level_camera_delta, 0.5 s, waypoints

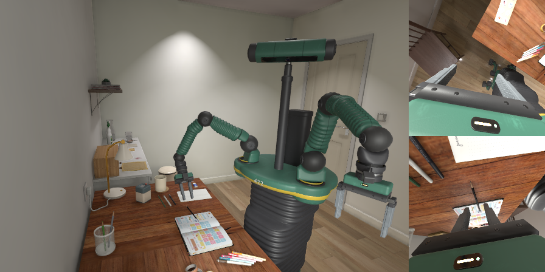R -84 650 1236, 26 76 -60, 92 0 40, 39. L 481 396 616, 0 100 0, -64 0 77, 110. Base. Camera 724, 0 22 98, 100 -2 0

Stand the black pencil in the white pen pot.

R501540496500500501483 L500500500 B500500500
